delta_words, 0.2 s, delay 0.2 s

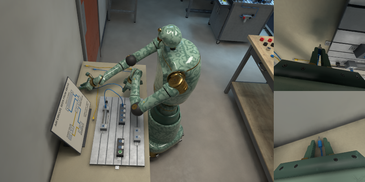R -359 1308 1198, -81 57 12, 14 -1 99, 28. L -4 1260 1147, -41 91 4, -11 -1 -99, 11. Base. Camera 1324, 6 74 67, 100 -8 0

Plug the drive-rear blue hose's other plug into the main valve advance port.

R right 4 down 2 tipaway 0 L left 1 close 11 B500500500
